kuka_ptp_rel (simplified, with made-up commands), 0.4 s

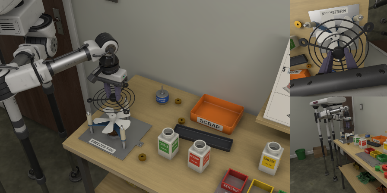R joints 92 99 -75 126 107 -97 -36, 570 -168 174, 0 0 -100, -95 30 0, 30. Torso joints 647. Base. Camera 883 -1124 998, -15 75 -64, 99 16 -5

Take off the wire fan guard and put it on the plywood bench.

PTP_REL {A1 -12.55, A2 0.89, A3 -0.93, A4 3.10, A5 0.34, A6 2.14, A7 -0.70}
GRIP(0.0)
